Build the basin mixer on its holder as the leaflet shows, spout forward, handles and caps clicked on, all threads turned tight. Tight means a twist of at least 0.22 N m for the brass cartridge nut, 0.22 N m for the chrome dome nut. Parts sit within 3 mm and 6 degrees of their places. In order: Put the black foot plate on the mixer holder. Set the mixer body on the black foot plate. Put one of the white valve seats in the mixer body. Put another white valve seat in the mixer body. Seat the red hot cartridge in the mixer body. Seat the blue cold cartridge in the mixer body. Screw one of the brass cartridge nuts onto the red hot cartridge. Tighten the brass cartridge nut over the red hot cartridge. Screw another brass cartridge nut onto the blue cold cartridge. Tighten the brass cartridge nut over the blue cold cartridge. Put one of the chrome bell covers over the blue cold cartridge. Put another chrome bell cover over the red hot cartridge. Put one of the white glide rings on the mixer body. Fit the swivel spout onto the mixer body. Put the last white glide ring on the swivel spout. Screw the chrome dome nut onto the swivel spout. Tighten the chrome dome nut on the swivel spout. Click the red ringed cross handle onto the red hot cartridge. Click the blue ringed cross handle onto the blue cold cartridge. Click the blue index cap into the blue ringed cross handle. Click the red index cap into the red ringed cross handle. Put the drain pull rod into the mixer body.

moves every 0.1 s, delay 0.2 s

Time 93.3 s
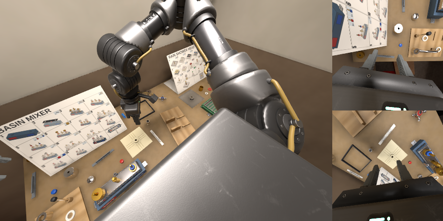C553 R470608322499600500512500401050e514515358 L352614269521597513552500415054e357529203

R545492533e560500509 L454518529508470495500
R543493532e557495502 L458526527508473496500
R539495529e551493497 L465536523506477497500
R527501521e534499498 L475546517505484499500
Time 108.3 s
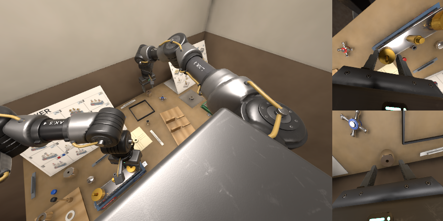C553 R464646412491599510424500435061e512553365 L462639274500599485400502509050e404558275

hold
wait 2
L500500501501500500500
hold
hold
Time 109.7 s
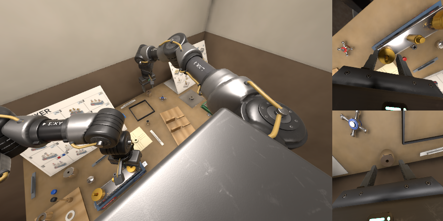C553 R464646412491599511424500435061e512553365 L462640274500599487400502509050e404558275

hold
L500500500
hold
hold
L500500501501500500500
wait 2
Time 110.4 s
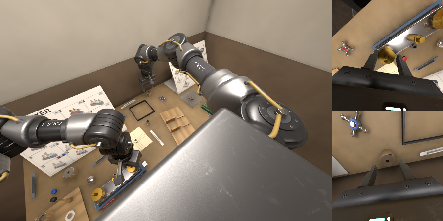C553 R464646412491599511424500435061e512553365 L461640275500599488400502510050e404558275

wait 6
L499500500501500499500
hold
L499500500500500500500
hold
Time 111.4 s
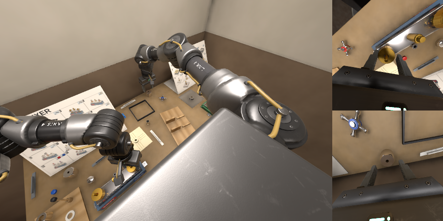C553 R464646412491599511424500435061e512553365 L461640275501599489401502510050e403558275

hold
hold
L500501500501500500500
hold
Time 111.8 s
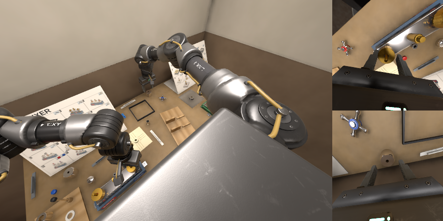C553 R464646412491599511424500435061e512553365 L461640275501599489401502510050e403558275

hold
hold
L500499499501502500500
L500499499502505500500e501493501
L500499498502507500500
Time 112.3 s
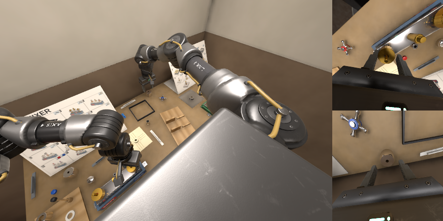C553 R464646412491599511424500435061e512553365 L461640275501600490401502510050e403558275

L501499498503507500500e503488502
L501499498503508500500e504487503
L501499498503508500500e504487503
L501499498503508500500e504489502
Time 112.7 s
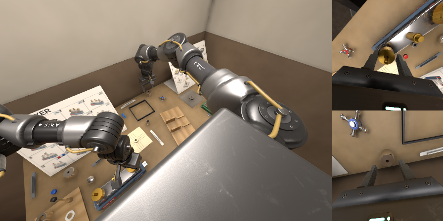C553 R464646412491599511424500435061e512553365 L462640274500600494402501519050e404555275

L501498498503508500500e504489502
L501499498503507500500e503489502
L501499499502506499500e503490500
hold
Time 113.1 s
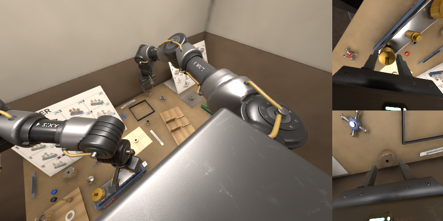C553 R464646412491599510424500435061e512553365 L462639274500600498405500530050e406550276

L500499499
L500499500501500500500
hold
hold
